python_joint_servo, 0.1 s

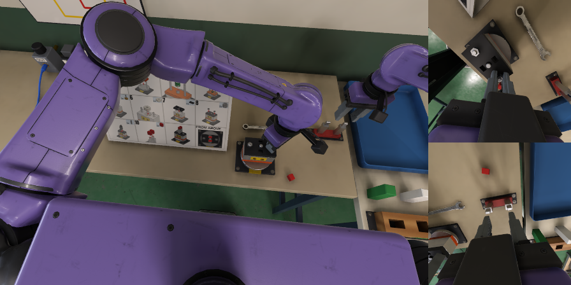R joints 115 68 50 104 -60 -85 57, 484 -361 132, 0 0 -100, 0 -100 0, 38. L joints 104 -11 66 87 -52 -77 155, 368 -143 116, 0 0 -100, 67 -74 0, 12. Torso joints 837. Base. Head 6 66. Camera 109 6 680, 41 4 -91, 10 -99 0
right.servo_j([2.007, 1.178, 0.878, 1.808, -1.039, -1.491, 0.987])
right.gripper.move(0.038)
left.servo_j([1.814, -0.191, 1.152, 1.514, -0.906, -1.342, 2.702])
left.gripper.move(0.012)
torso.move(0.837)
base.move(0.000, 0.000, 0.000)
head.move(0.102, 1.150)

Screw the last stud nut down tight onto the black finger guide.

right.servo_j([2.006, 1.179, 0.877, 1.809, -1.041, -1.489, 0.987])
left.servo_j([1.717, -0.153, 1.230, 1.515, -0.986, -1.446, 2.181])
left.gripper.move(0.000)
torso.move(0.838)
